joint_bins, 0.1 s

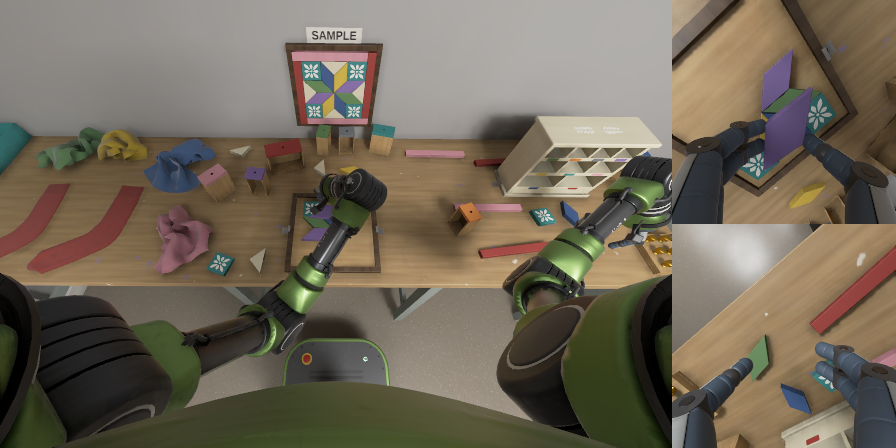R joints 50 38 76 -38 -97 -119, 427 -726 110, 1 -1 -100, 52 85 -1, 68, tips 0 -43 145, 12 42 147, -12 42 147. L joints -38 17 106 -55 -104 -120, 521 27 103, 16 15 -98, 69 69 21, 37, tips 0 28 145, 12 -26 147, -12 -26 146. Torso joints 598. Base. Head 0 60. Camera 100 9 747, 50 0 -87, 0 -100 1

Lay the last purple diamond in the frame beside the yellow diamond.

128 127 131 128 127 127 138 128 128 128 128 128 128 128 128 128 129 127 129 129 128 128 46 128 128 128 128 128 128 128 128 128 128 128 113 128 128 128
